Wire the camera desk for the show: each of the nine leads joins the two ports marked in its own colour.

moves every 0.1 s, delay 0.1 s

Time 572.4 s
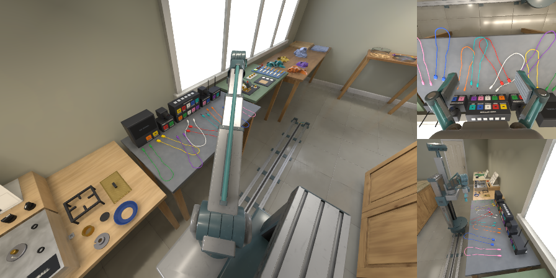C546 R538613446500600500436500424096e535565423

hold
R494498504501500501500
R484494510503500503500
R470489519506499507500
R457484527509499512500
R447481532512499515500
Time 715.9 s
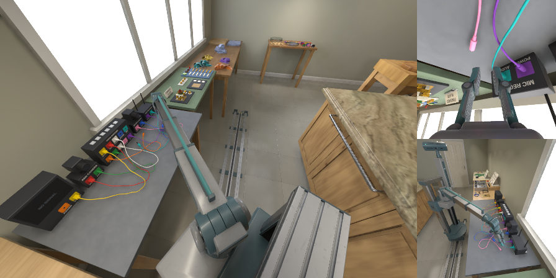C546 R393680503476587544412500452023e418630455

R516505486500523500500
R516509487500520500500
R514510490500516500500
R509508494
R504504498500505499500
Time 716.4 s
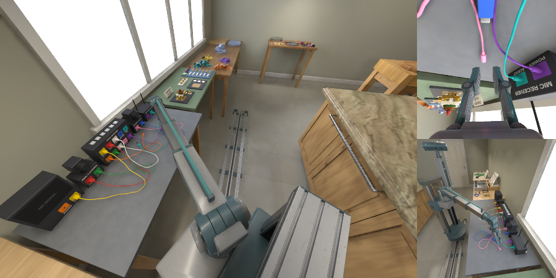C546 R399682498490587549402500480023e417632448

hold
hold
R500500500500500500500
hold
R499506504500499501500
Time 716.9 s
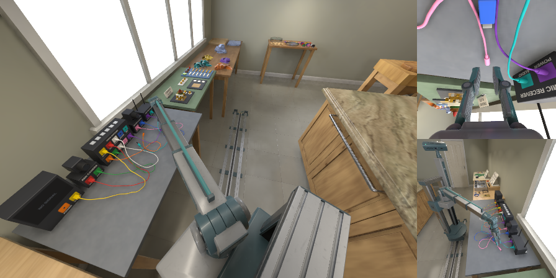C546 R400683498492587549402500482023e417632448

R498514509500497501500
R497523515
R496528518500497500500
R497527516
R497523513
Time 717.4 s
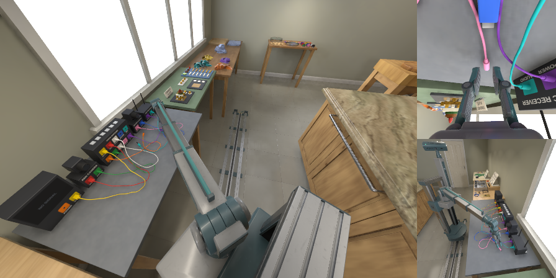C546 R399691503489587549402500479023e417640453

R498514508
hold
hold
R500501500
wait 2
R500500500500500500477
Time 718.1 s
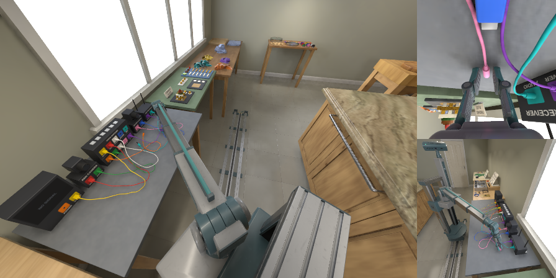C546 R398695505489587549402500479023e416643455

hold
hold
hold
hold
hold
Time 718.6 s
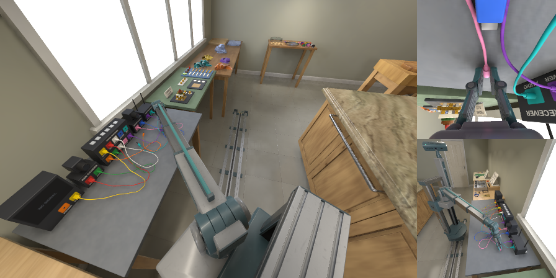C546 R398695505489587549402500479012e416643455

R501496499
R502485498
R501471492500498500500
R496459480500493500500
R490455465500488500500
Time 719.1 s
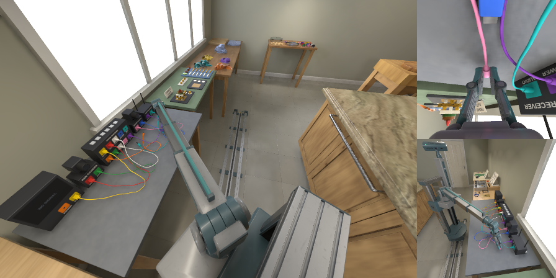C546 R399688503488587548403500477012e417637453

R482459453500483500500
R478464446500479500500
R475469443500477500500
R474472443500476500500
R474474445500475500500
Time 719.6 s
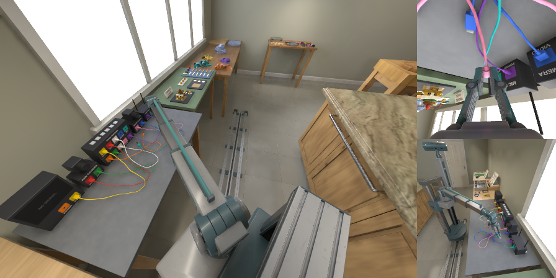C546 R390673482476587544413500451012e417623436

R475479446500475500500
R475485446500475500500
R475493446500475500500
R475503445499475500500
R475513445499475500500
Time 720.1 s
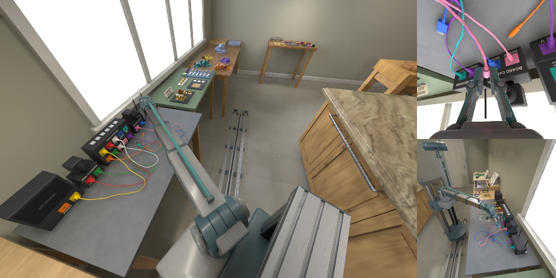C546 R380667460462587533435501424012e415619420

R475520444499475500500
R475525443500476501500
R474527441500476501500
R473529442500479500500
R469530444499482500500
